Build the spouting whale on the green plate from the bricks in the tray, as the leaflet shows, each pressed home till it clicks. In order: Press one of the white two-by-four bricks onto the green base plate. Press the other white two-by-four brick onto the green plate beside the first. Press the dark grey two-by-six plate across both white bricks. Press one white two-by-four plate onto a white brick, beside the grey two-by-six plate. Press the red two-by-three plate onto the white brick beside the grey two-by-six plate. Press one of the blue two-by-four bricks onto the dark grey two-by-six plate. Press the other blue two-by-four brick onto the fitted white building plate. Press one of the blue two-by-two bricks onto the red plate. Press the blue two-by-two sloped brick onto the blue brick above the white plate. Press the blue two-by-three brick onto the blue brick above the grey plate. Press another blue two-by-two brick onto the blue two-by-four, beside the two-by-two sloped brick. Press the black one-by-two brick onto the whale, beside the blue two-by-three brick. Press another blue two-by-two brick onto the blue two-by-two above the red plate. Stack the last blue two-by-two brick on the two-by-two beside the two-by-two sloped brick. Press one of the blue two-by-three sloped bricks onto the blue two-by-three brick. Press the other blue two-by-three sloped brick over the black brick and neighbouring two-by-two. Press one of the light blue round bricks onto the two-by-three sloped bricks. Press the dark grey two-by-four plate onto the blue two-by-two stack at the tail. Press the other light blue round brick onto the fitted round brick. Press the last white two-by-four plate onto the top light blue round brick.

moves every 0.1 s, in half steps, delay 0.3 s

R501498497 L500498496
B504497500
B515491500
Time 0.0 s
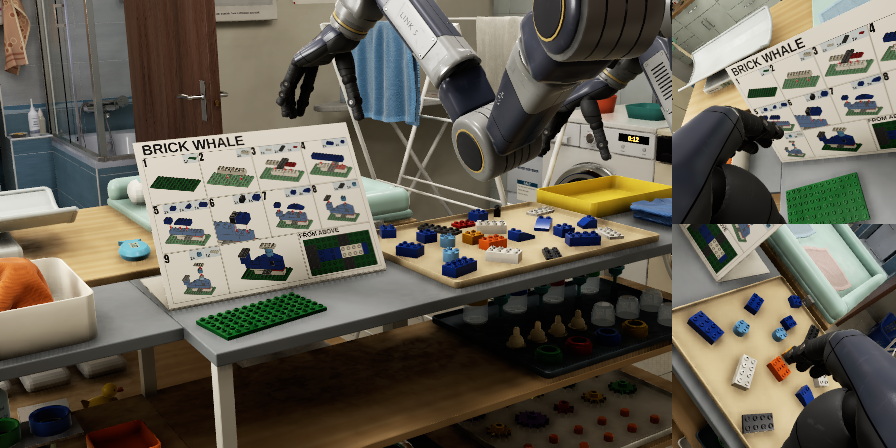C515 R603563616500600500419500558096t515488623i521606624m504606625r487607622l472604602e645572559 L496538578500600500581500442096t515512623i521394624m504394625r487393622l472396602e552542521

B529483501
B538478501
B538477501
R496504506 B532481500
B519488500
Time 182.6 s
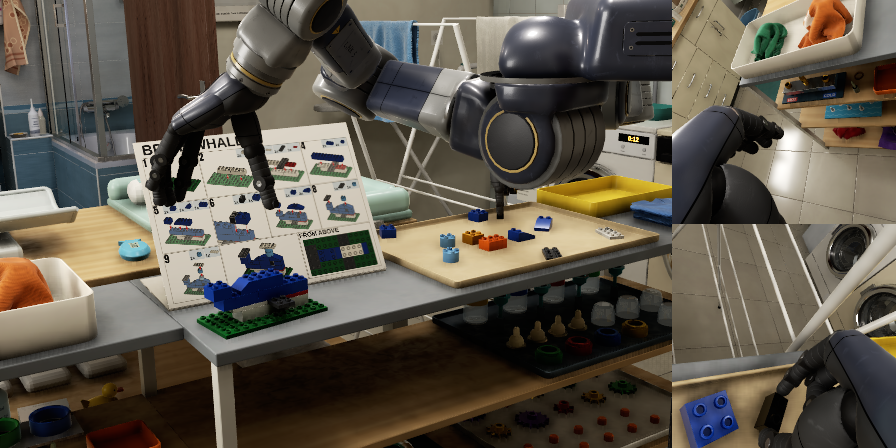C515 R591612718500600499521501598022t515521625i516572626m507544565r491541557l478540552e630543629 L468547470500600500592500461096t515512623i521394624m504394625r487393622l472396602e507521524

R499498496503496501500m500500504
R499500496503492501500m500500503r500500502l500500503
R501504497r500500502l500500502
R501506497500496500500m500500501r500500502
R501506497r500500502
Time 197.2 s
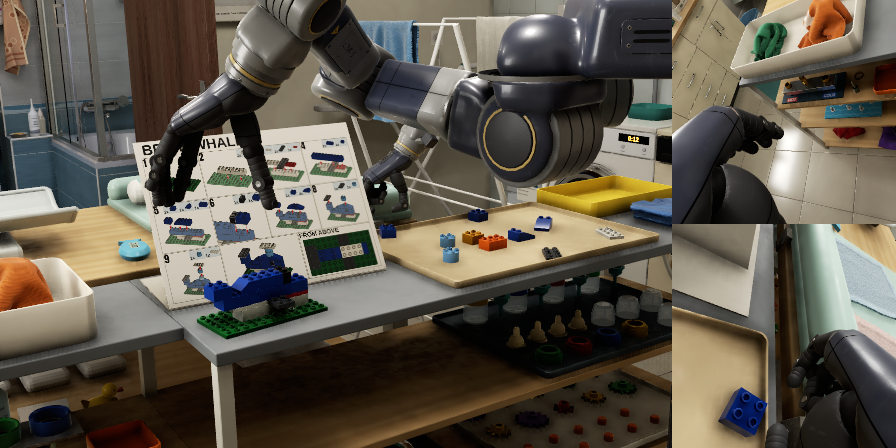C515 R523608688502600500401502488020t517523607i517572607m506543574r490540566l479539560e597545637 L468547470500600500592500461096t515512623i521394624m504394625r487393622l472396602e507521524

R506510483502500499500
R512520470e532506499
R510528475e517508500
R505532490
R500526496
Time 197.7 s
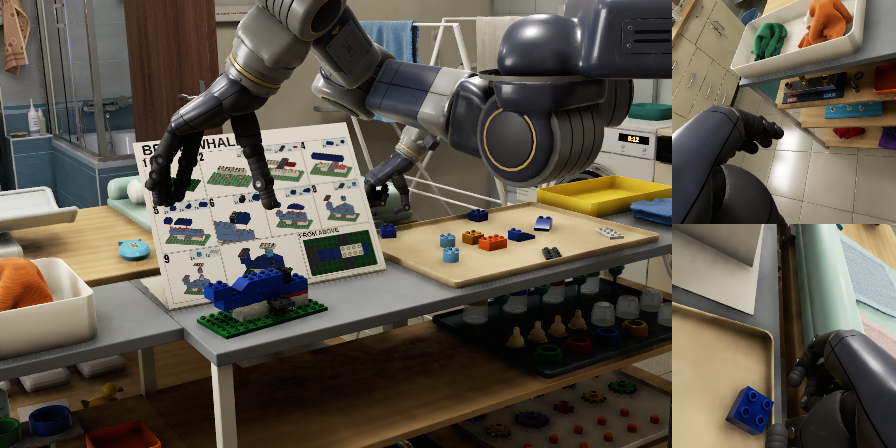C515 R524610685502600501401502488020t517523607i517572607m506543574r490540566l479539560e601545637 L468547470500600500592500461096t515512623i521394624m504394625r487393622l472396602e507521524

R499516496
hold
hold
hold
hold
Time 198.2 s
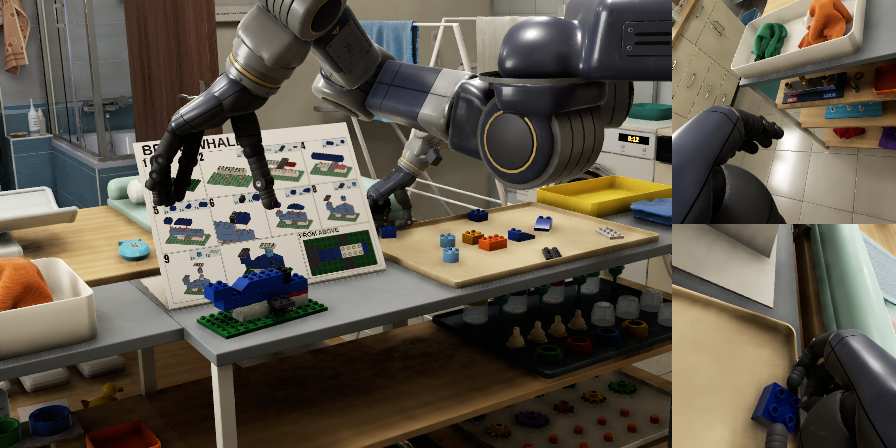C515 R524616684502600500401502488020t517523607i517572607m506543574r490540566l479539560e601548636 L468547470500600500592500461096t515512623i521394624m504394625r487393622l472396602e507521524

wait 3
Rt500505500i500495501
hold
Ri500495500
Rt500498500i500499500
Rt500502498i501495497m500500499r500500499l500500499
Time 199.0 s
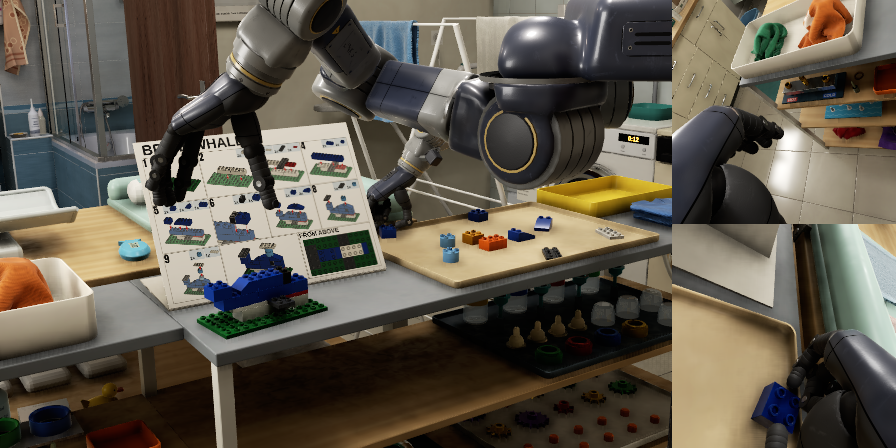C515 R524616684502600501401502488015t517525607i517569608m506543574r490540566l479539560e601548636 L468547470500600500592500461096t515512623i521394624m504394625r487393622l472396602e507521524

Rt501507497i502491496m500500497r500500497l500500497
Rt501512495i502488494
R502498495i502489495m500500497r500500497l501500497
Rt501513495i502487495m500500497r500500497l501501498
R501498497m500500497l501501498
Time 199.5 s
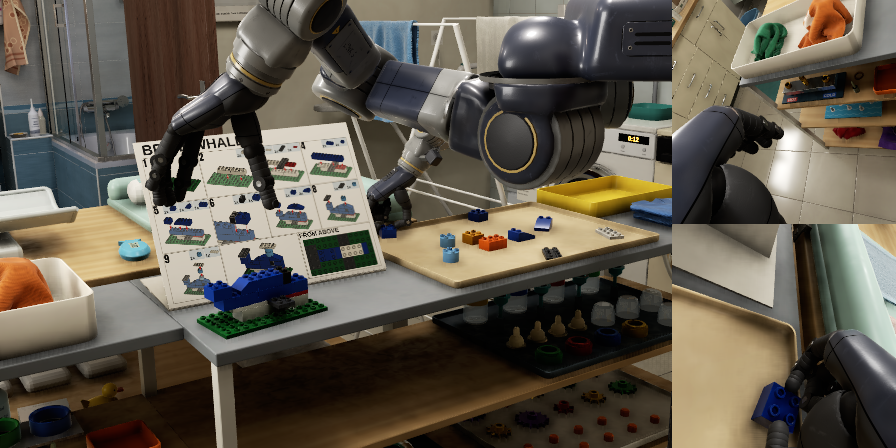C515 R524616684502600501401502488015t517525607i518567607m506543572r490540564l478540557e601548636 L468547470500600500592500461096t515512623i521394624m504394625r487393622l472396602e507521524

Rm501500497r500500497l500500498
Rm501500497l500500498
Rm500500497r500501497l500500498
R501496497
R501492497m500500497r500501498l500501498
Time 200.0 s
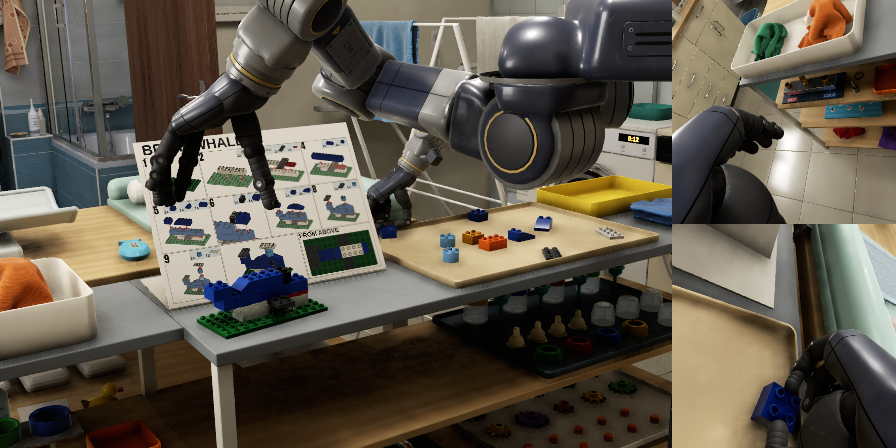C515 R524616684502600501401502488015t517525607i517567608m507543567r490540560l479540554e601548636 L468547470500600500592500461096t515512623i521394624m504394625r487393622l472396602e507521524

R501474497
R501452497
R510442481502502499500m500501499r500501499l500501499
R524448450500506500500e566464494
R537460427500512500500e589462486
